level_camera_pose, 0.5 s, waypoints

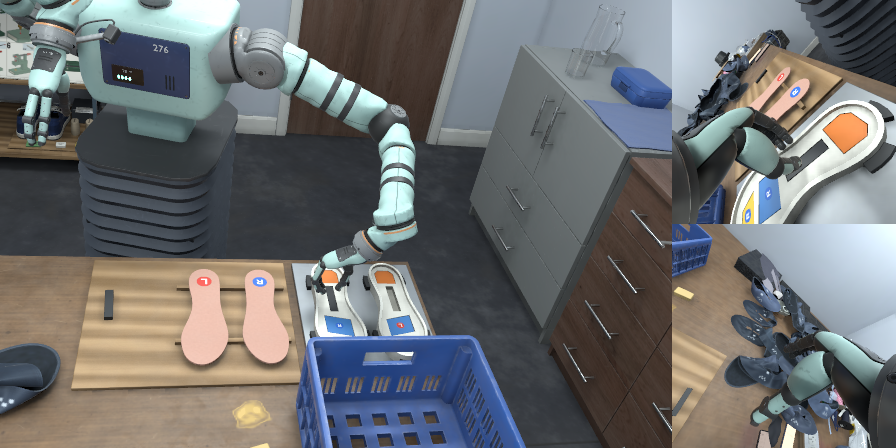R -360 550 936, 0 100 0, -10 0 -100, 81, tips 13 -10 103, 18 89 104, 3 90 105. L 133 901 1036, -1 100 0, 98 1 20, 20, tips 13 -23 104, 18 -55 105, 4 -56 105. Base. Camera 961, 9 58 81, 99 -16 0
R410638484500600500490500400081t500500500i500500500m500500500 L533725509499600500598501520020t500500500i500500500m500500500 B500500500

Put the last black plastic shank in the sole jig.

L507720504499600500598501521026t500503501i500497501m500498500
